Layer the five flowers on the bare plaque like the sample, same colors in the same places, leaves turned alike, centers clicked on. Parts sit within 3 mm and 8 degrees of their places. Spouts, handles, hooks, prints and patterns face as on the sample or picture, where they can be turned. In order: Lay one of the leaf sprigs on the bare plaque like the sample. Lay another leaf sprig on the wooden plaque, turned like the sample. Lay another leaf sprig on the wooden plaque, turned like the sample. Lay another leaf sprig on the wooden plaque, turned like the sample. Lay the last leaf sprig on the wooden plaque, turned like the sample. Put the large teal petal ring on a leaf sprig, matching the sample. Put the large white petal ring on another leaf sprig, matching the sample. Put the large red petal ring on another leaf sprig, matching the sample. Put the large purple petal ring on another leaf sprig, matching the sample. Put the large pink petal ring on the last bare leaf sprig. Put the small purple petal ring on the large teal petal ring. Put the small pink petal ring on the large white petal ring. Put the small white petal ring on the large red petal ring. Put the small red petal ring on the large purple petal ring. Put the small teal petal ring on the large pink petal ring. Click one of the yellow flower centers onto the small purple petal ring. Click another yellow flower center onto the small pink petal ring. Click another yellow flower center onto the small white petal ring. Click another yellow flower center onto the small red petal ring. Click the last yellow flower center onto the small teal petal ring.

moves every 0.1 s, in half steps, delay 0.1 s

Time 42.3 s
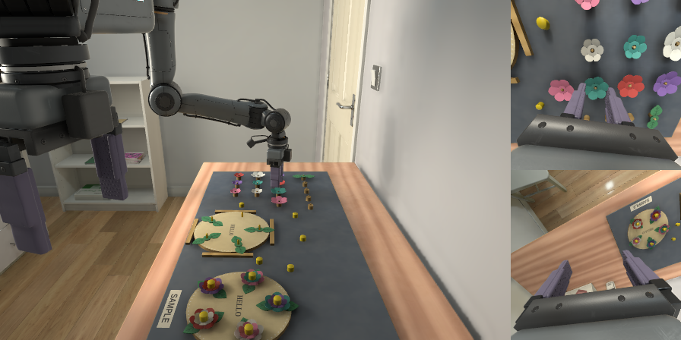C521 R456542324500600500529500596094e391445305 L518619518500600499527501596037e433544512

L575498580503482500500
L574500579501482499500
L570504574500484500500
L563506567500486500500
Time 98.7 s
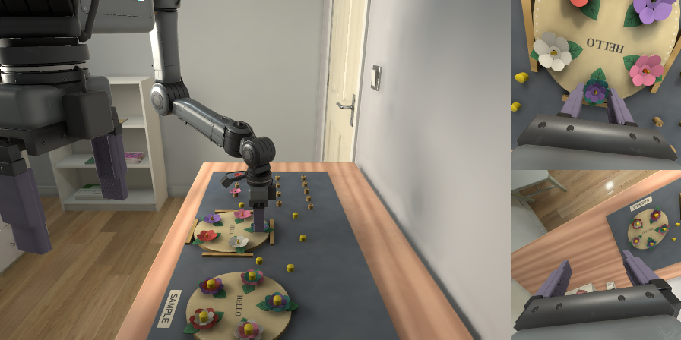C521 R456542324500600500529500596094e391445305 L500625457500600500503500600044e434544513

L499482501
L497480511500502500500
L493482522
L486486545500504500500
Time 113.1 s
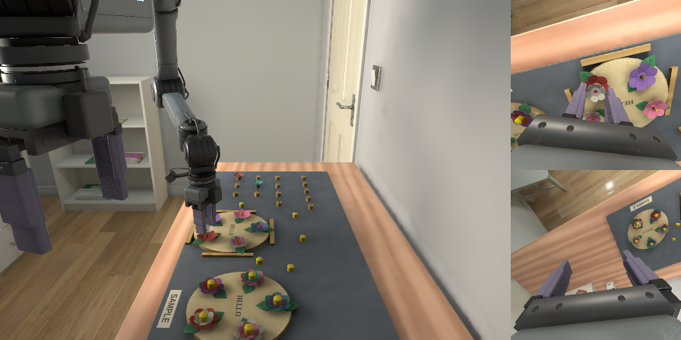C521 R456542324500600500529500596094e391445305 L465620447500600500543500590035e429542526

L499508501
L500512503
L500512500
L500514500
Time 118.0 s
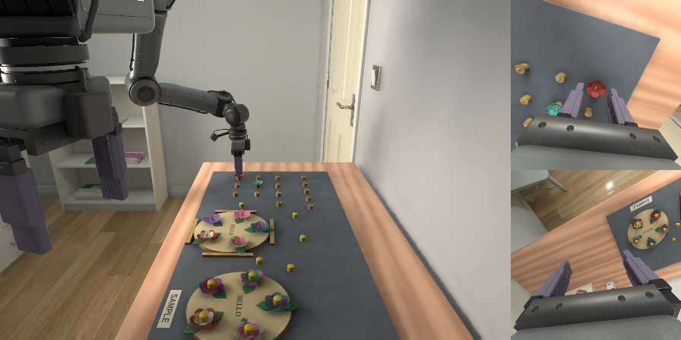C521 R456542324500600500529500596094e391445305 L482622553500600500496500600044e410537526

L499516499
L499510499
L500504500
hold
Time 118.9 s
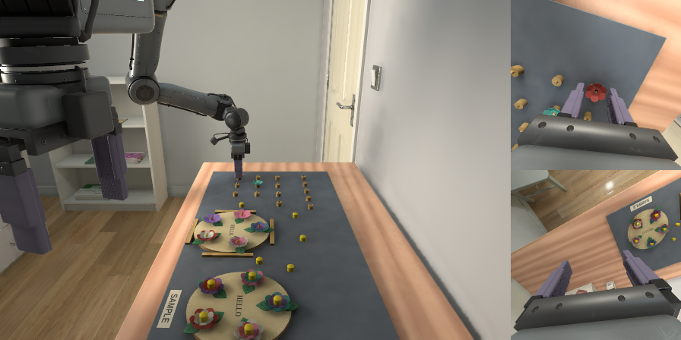C521 R456542324500600500529500596094e391445305 L482625553500600500496500600036e409537527

hold
hold
L500500500
L500496500
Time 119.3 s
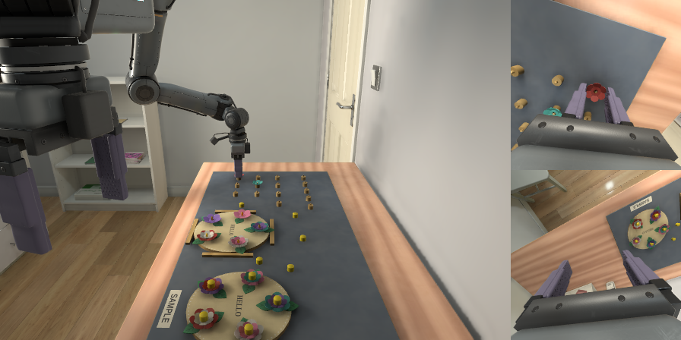C521 R456542324500600500529500596094e391445305 L482625553500600500496500600035e409537527

L500488500
L500478500
L499476493
L497476484500498500500
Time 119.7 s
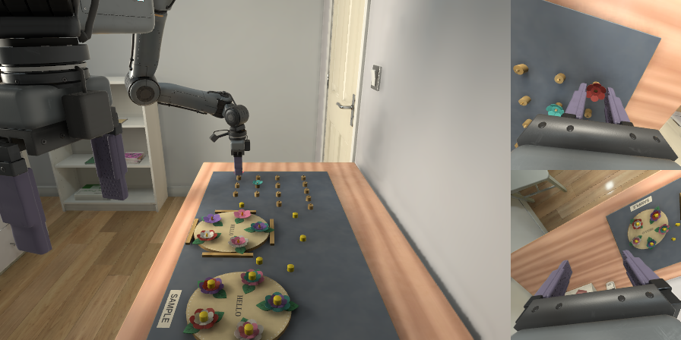C521 R456542324500600500529500596094e391445305 L482622553500600500496500600035e409537526

L493478466500496500500
L489484443500492500500
L485492421500490500500
L482498408500490500500
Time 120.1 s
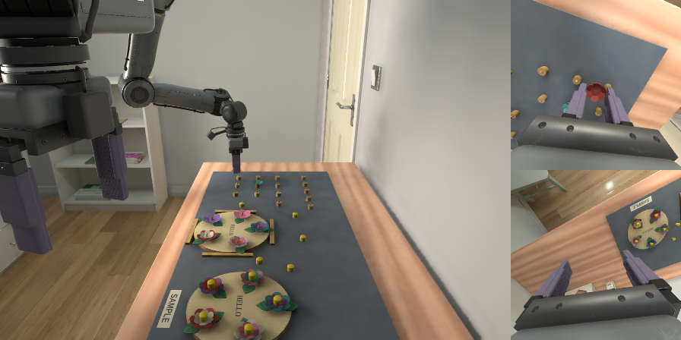C521 R456542324500600500529500596094e391445305 L480618545500600500493500600035e407538519

L481500401500488500500
L481500401500488500500
L481500401500488500500
L481500401500488500500
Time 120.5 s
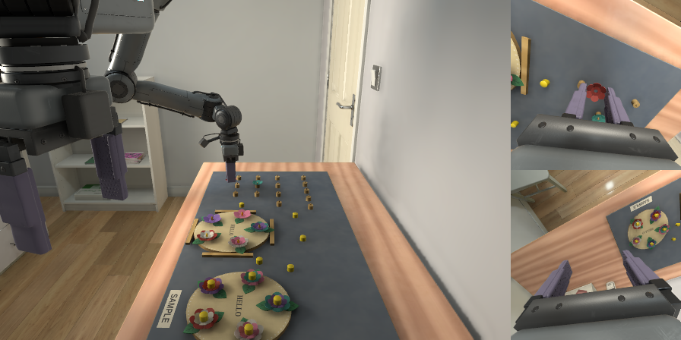C521 R456542324500600500529500596094e391445305 L476617524500600500484500599035e396533515

L479500400500488500500
L479500400499488499500
L479502400499488499500
L481502399500488500500
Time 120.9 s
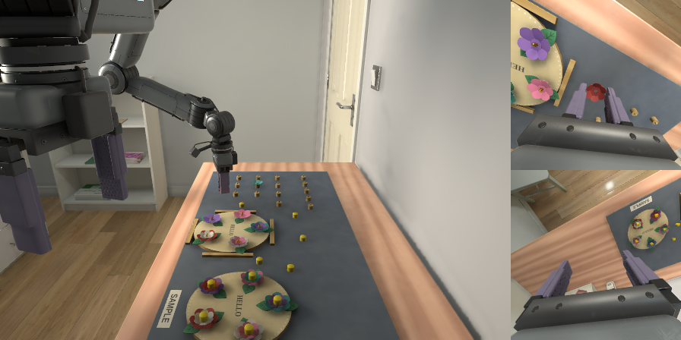C521 R456542324500600500529500596094e391445305 L471617499500600500474500597035e392529526

L481504401500488500500
L480508410497488500500
L482508424497490500500
L488508436500494500500
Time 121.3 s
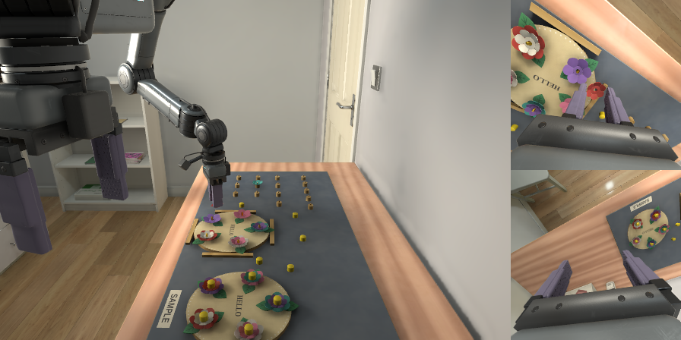C521 R456542324500600500529500596094e391445305 L468619479500600500465500594035e403532535

L492508456500496500500
L496504471
L494502484499498501500
hold
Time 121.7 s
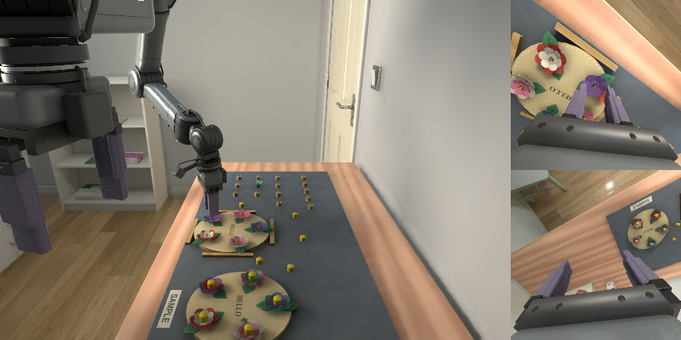C521 R456542324500600500529500596094e391445305 L466620470500600500462500593035e410535535

hold
hold
hold
hold
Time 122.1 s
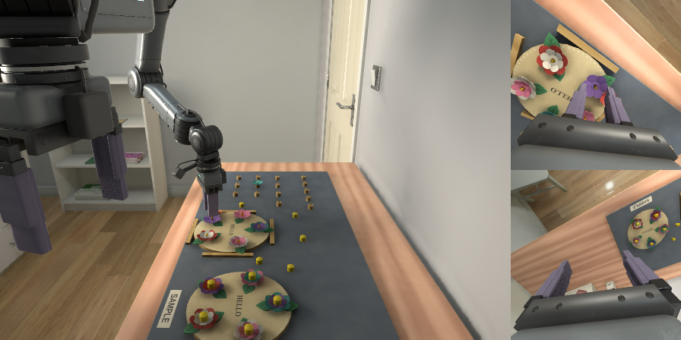C521 R456542324500600500529500596094e391445305 L466620470500600500462500592035e410535534

hold
hold
hold
hold
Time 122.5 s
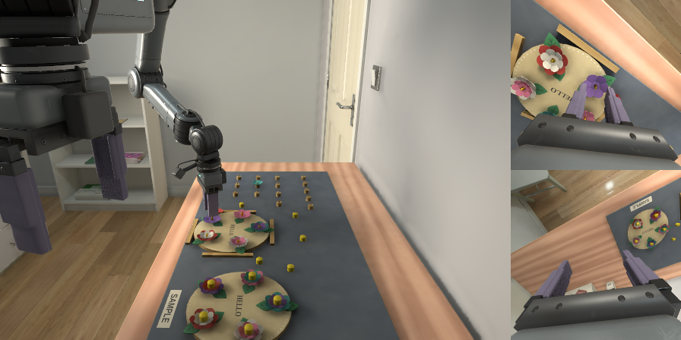C521 R456542324500600500529500596094e391445305 L466620470500600500462500592035e410535534

hold
hold
hold
hold
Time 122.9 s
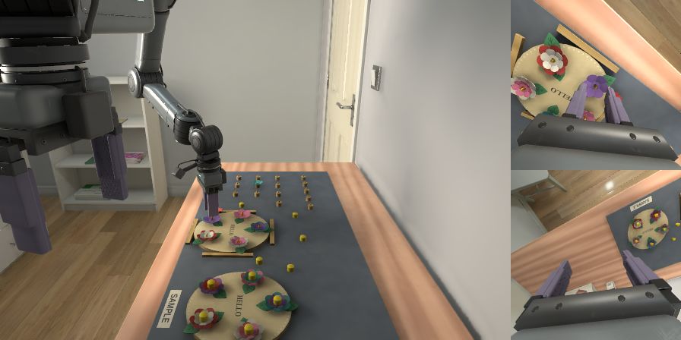C521 R456542324500600500529500596094e391445305 L466620470500600500462500592035e410535534

hold
hold
hold
hold
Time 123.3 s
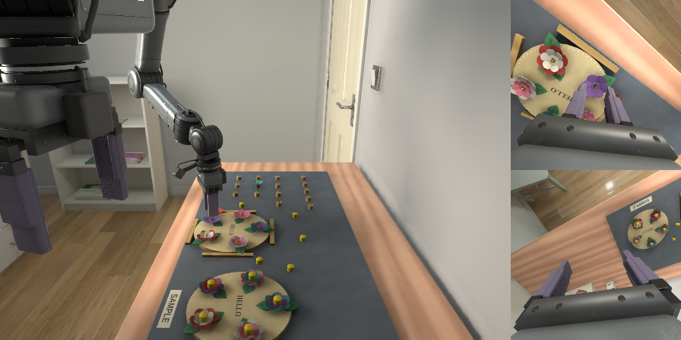C521 R456542324500600500529500596094e391445305 L466620470500600500462500592035e410535534

L501500501500496500509
L504500504500492500500
L507500510500484500500
L508502515500476500500e490498498
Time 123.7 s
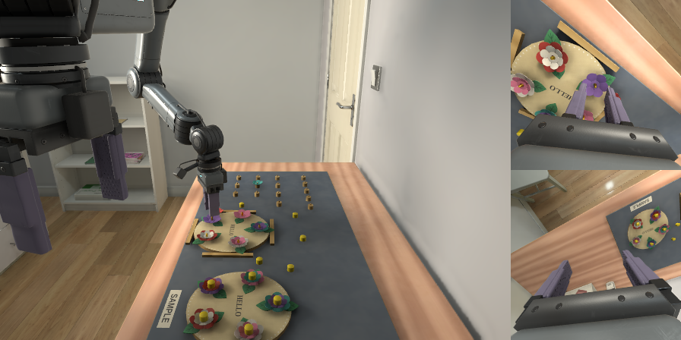C521 R456542324500600500529500596094e391445305 L466620471500600500458500591035e409535534

L508502517500468500500e486496494
L509500522500464500500e479496486
L510500520500464500500e477496480
L512502522501464499500e478498479
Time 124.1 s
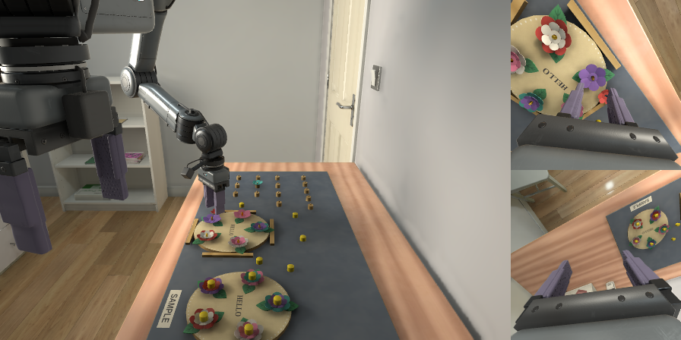C521 R456542324500600500529500596094e391445305 L468620475500600500437500578044e405534532

L512502522500464500500e480498478
L512502522500464500500e483498478
L512500522501464499500e484498477
L509500519500466500500e486498475
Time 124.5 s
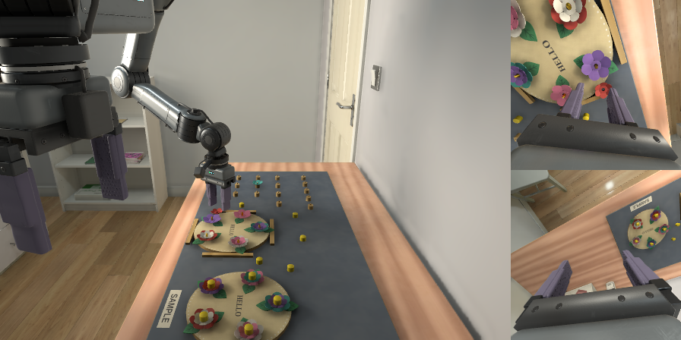C521 R456542324500600500529500596094e391445305 L471621480500600500418500557044e401534526

L509500516500472500500e490500480
L509500516500478500500
L505502509500486500500
L501502504500492500500
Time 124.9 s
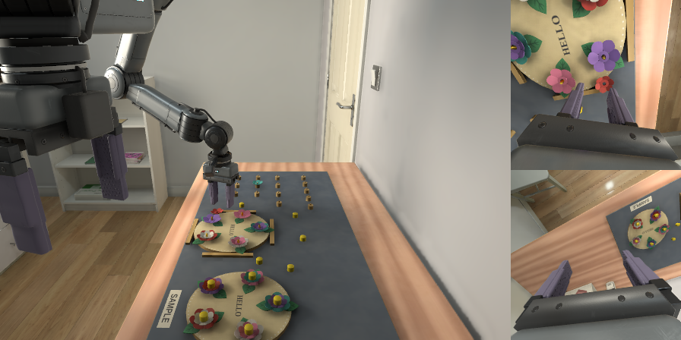C521 R456542324500600500529500596094e391445305 L473621483500600499408500540044e397533521

L503500503501496499500
hold
L500500500500500500500
L500500500
